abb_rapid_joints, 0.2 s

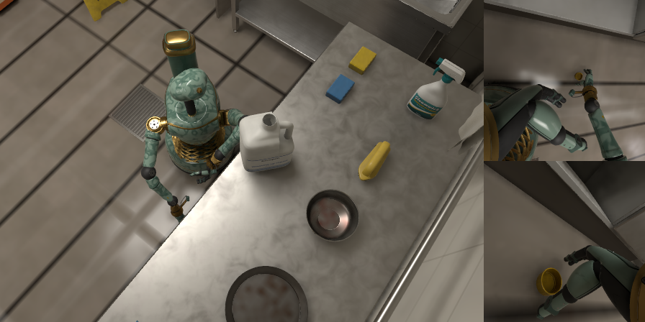R joints 75 20 45 64 -153 -19 97, 481 -128 47, 0 0 -100, 97 25 0, 81, tips 14 -11 103, 18 88 105, 3 90 105. L joints 148 18 35 133 -36 -2 146, 329 -25 350, 17 -95 -26, -13 -28 95, 70, tips 12 3 104, 18 -81 105, 3 -80 106. Torso joints 23. Camera 994 134 2188, -37 4 -93, 13 99 -1
T_ROB_R: MoveAbsJ [74.8,19.8,45.3,64.2,-152.7,-19.4,96.7], vmax, fine, tool0;
T_ROB_R: g_MoveTo 80.6;
T_ROB_R: Set_thumb [14.3,-10.6,103.2];
T_ROB_R: Set_index [17.9,88.0,104.6];
T_ROB_R: Set_middle [3.4,90.2,105.4];
T_ROB_L: MoveAbsJ [148.3,18.0,34.8,133.4,-35.6,-1.8,146.2], vmax, fine, tool0;
T_ROB_L: g_MoveTo 70.4;
T_ROB_L: Set_thumb [12.3,2.5,104.2];
T_ROB_L: Set_index [17.6,-80.7,105.3];
T_ROB_L: Set_middle [3.3,-80.3,105.6];
Set_torso [22.8];

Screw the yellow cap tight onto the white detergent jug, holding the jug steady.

T_ROB_R: MoveAbsJ [74.2,19.5,45.4,63.4,-152.8,-19.0,96.7], vmax, fine, tool0;
T_ROB_R: g_MoveTo 70.9;
T_ROB_R: Set_thumb [12.8,1.4,104.7];
T_ROB_R: Set_index [17.9,78.6,105.6];
T_ROB_R: Set_middle [3.3,79.7,105.4];
T_ROB_L: g_MoveTo 70.0;
T_ROB_L: Set_thumb [12.4,2.4,104.2];
T_ROB_L: Set_index [17.6,-80.3,105.0];
T_ROB_L: Set_middle [3.4,-80.2,105.4];
